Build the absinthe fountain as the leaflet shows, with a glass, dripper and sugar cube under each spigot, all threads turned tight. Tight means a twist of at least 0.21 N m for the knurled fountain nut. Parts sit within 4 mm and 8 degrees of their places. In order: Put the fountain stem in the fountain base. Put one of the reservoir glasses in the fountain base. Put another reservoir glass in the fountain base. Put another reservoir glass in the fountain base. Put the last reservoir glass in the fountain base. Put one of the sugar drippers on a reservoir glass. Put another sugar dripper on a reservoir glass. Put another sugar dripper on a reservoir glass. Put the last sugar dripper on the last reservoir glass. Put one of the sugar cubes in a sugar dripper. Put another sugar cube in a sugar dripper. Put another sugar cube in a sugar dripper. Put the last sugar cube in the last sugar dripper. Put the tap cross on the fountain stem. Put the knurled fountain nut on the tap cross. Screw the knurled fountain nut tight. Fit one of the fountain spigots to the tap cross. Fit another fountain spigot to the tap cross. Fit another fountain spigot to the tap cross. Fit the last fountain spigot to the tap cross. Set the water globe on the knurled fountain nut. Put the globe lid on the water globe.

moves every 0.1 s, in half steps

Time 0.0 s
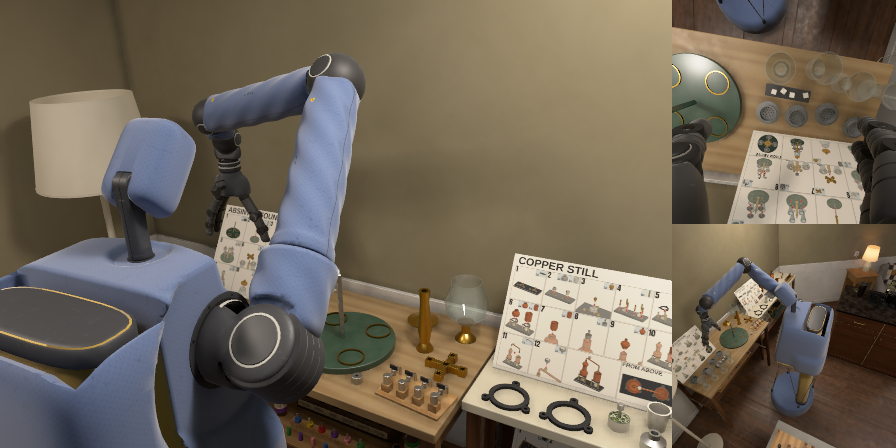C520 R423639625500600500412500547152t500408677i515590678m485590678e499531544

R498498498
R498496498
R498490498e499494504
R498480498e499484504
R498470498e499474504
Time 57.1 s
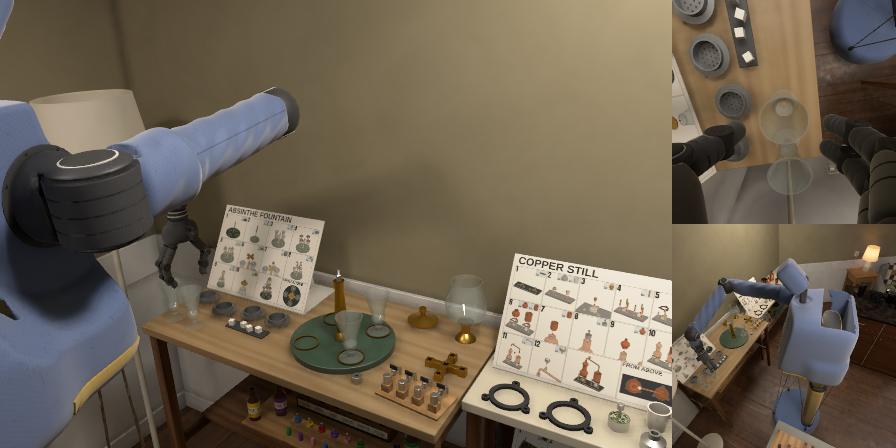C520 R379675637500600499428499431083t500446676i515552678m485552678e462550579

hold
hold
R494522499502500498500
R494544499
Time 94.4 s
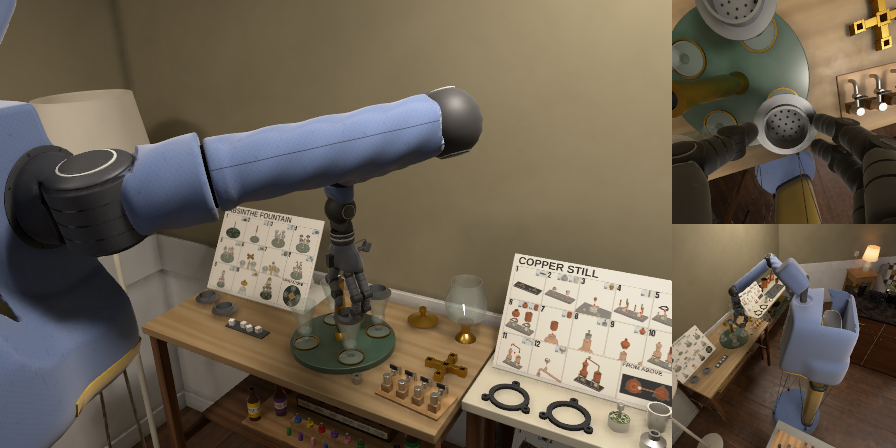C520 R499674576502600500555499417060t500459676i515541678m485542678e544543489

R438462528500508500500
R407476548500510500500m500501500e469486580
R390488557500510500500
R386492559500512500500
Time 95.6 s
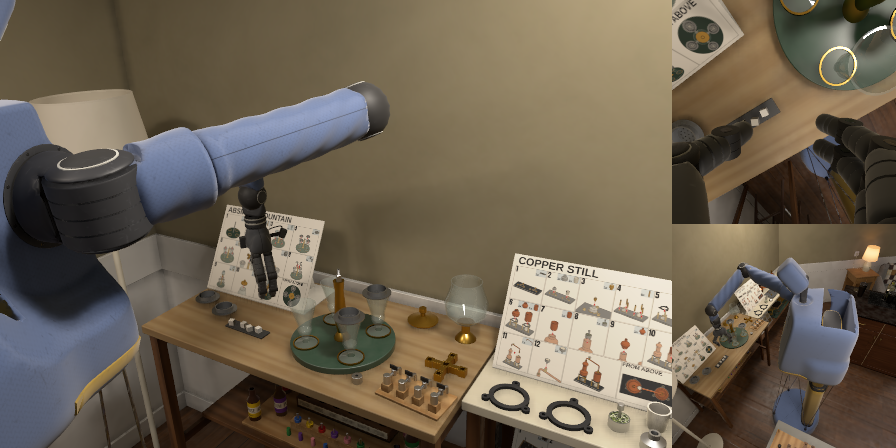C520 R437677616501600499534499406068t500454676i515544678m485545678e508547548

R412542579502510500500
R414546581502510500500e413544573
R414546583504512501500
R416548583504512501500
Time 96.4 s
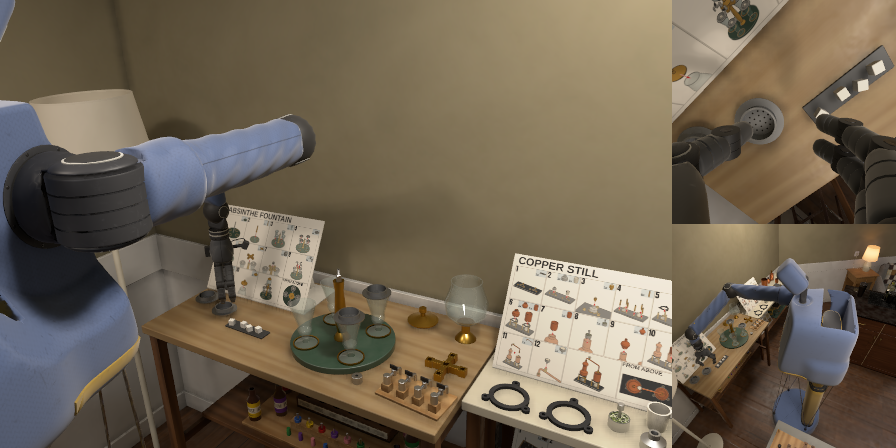C520 R402698650500600498519498402068t500454676i515544678m485545678e468567576

R466532538
R483526519
R497516507
hold
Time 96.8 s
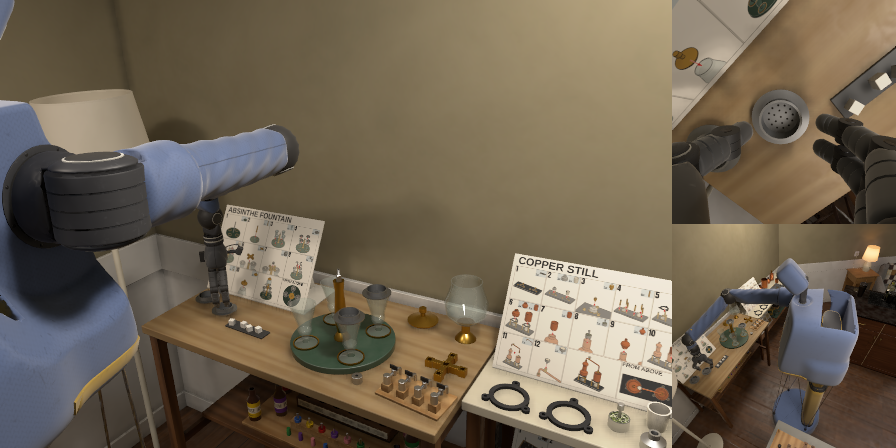C520 R398704656500600499517499401068t500454676i515544678m485545678e460572579

hold
hold
R496518503e486510502
R497538505
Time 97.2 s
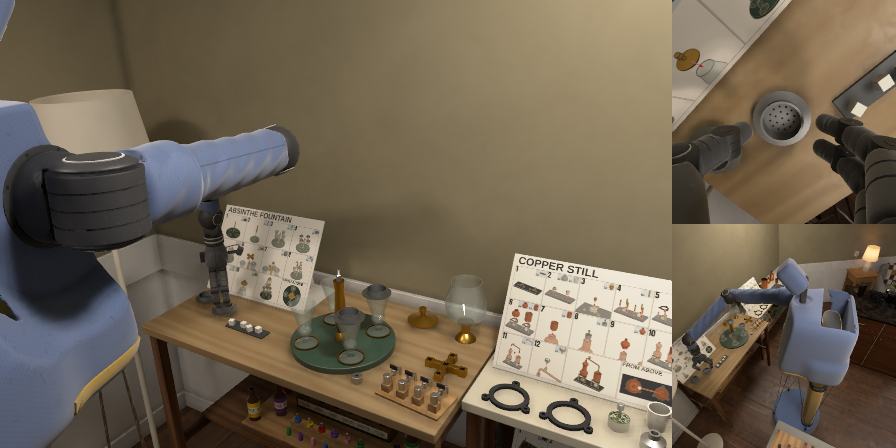C520 R398705657500600500517500401068t500454676i515544678m485545678e459572579

R499542504500502500500
R500530502
R500514498
hold
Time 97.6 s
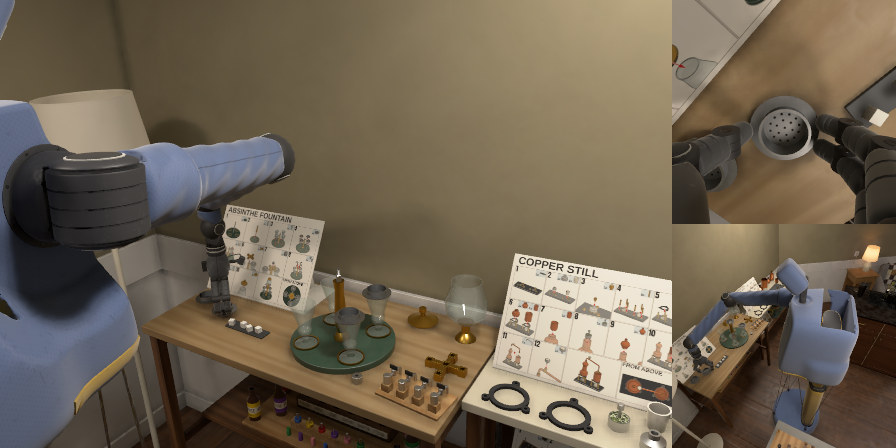C520 R398713657500600500516500401068t500454676i515544678m485545678e457577580

R498496498
hold
Rt500504500i500496500m500496500
Rt500505500i500495500m500495500
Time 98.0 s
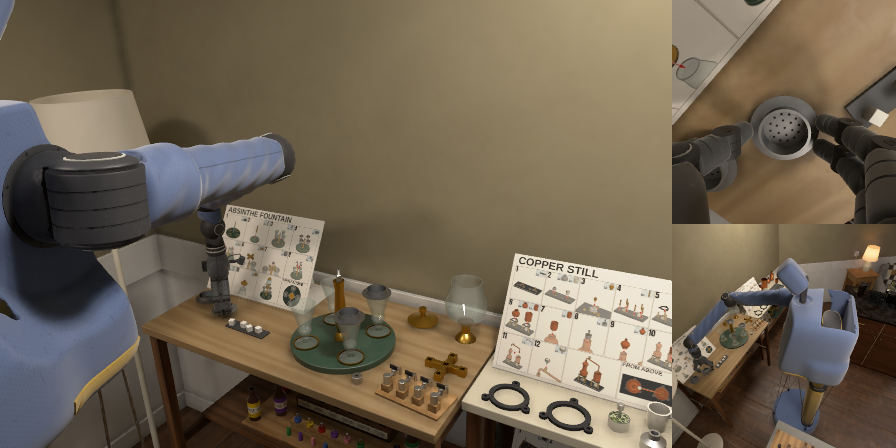C520 R398712657500600500516500401065t500456676i515543678m485543678e457576580

Ri500495500
Rt500505500i500495500m500495500
Rt500505500i500494499m500495500
Rm500495500
Rt500500501i500499500m500499500
Rt500504499i500497499m500497499
Rt500508499i500494499m500494499
Rt500511497i500491498m500492498
Rt500510498
Rt500510498
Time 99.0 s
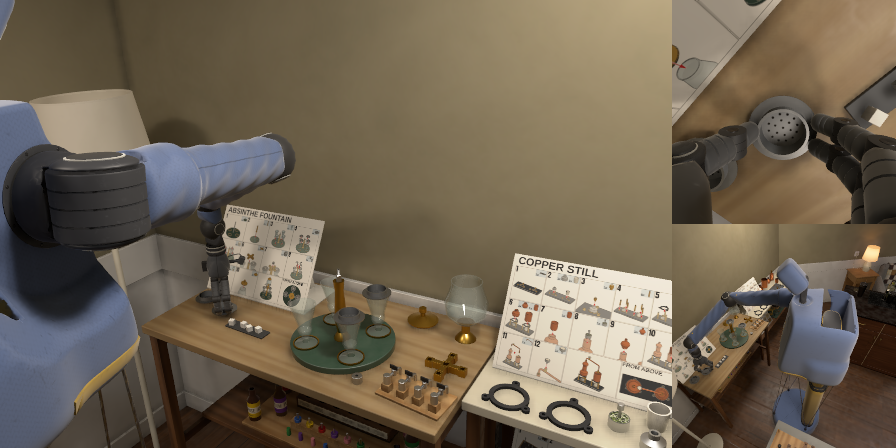C520 R398712657500600500516500401055t500461676i515539678m485539678e457576580

R498494498m500491498
R500474498
R507448495
R534430486
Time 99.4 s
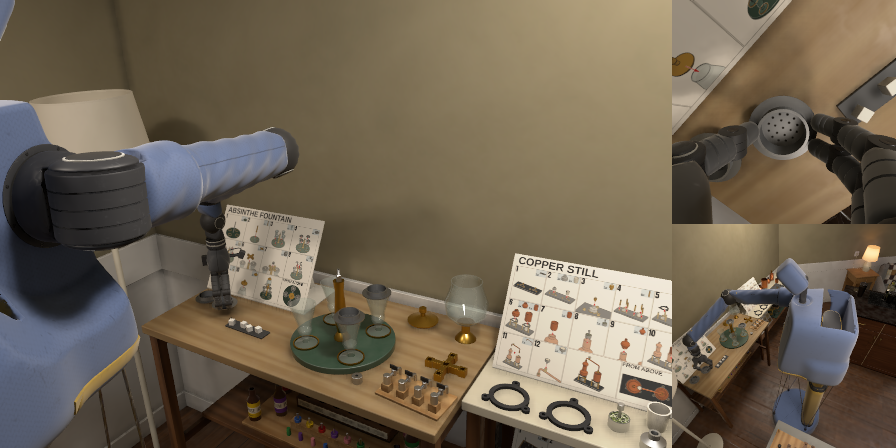C520 R399705657500600500516500401055t500461676i515539678m485539678e460573579

R563428475
R586430470
R594438466
R598444466
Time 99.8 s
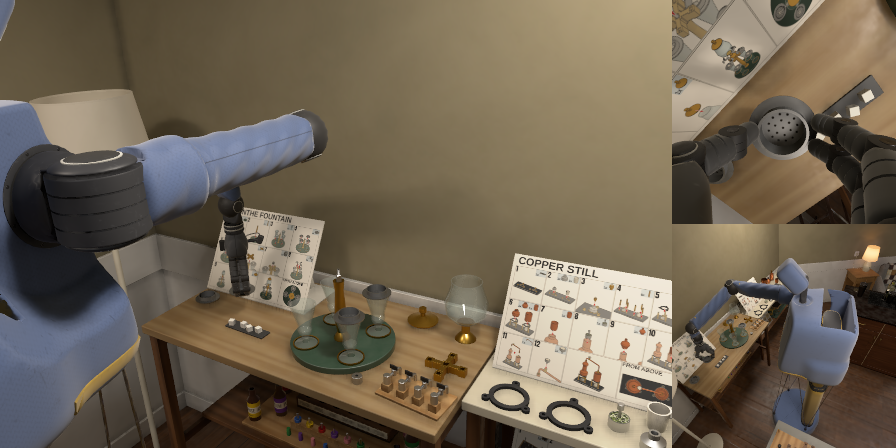C520 R418692650500600501516501401055t500461676i515539678m485539678e477562572

R600450465e576458457
R602452465
R602452465
R605454462
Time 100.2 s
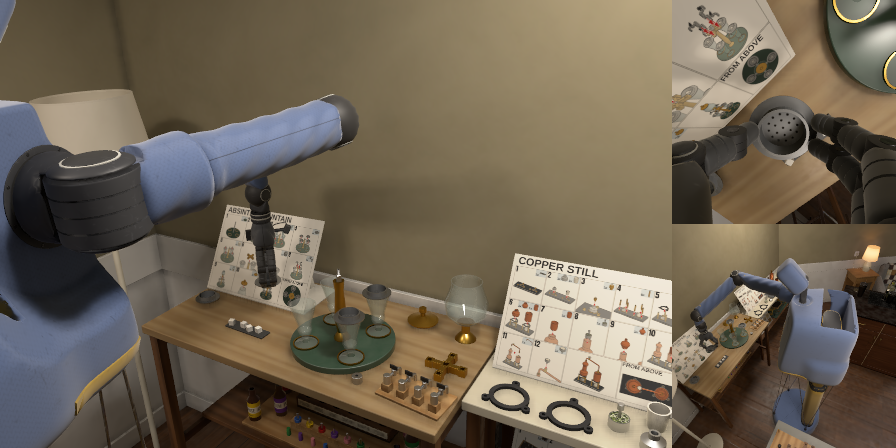C520 R441682643500600501516501401055t500461676i515539678m485539678e495553560

R604456465
R604458465
R604460465
R599464463e550474447
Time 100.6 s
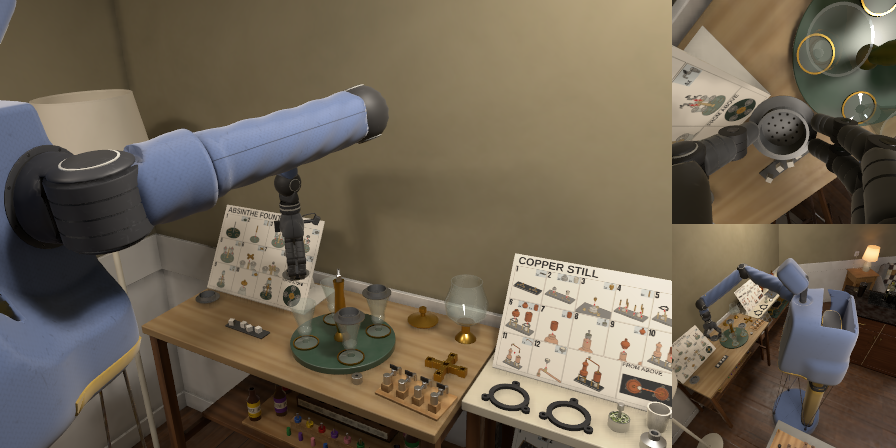C520 R464674635500600500516501401055t500461676i515539678m485539678e510547547

R596466466
R583472472
R567484475
R546498482
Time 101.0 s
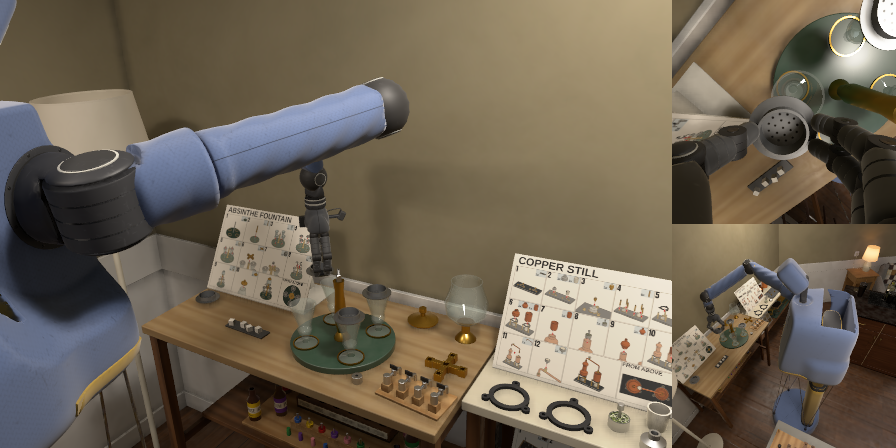C520 R481669630500600500516500401055t500461676i515539678m485539678e519543536

R527510490
R509510494
hold
R496496499
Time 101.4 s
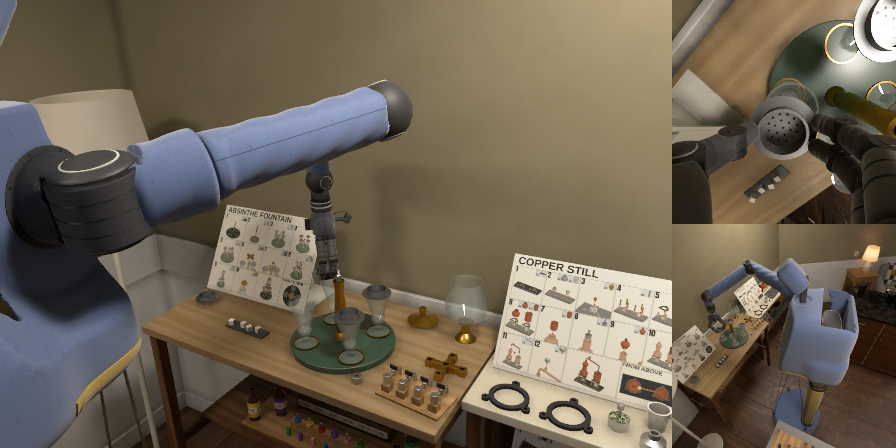C520 R483672629500600500516500401055t500461676i515539678m485539678e521544534

R496496499
R500498498
R513504494
R524510488500500498500
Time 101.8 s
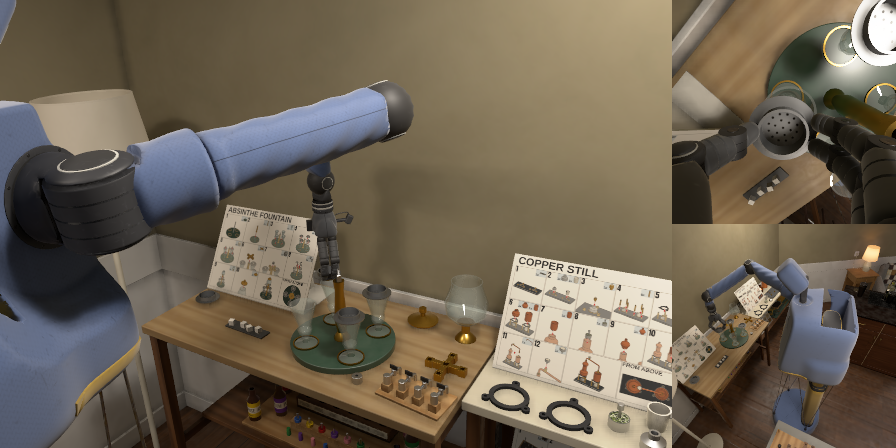C520 R486673628500600500516500401055t500461676i515539678m485539678e521545534

R520516489
R509520494
R502518498
R498514498
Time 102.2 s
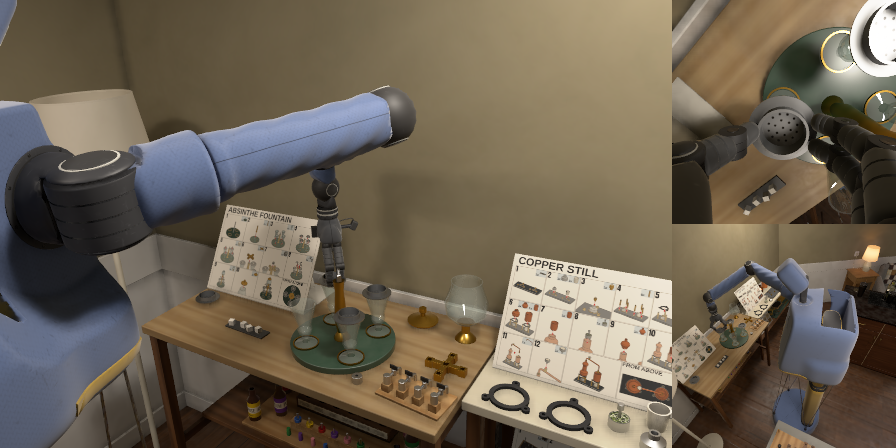C520 R488677627501600500516500401055t500461676i515539678m485539678e522547533

R496506499
hold
R498496498
hold
Rt500507499i500493499m500493499
R498494498t500502500i500498500m500498500
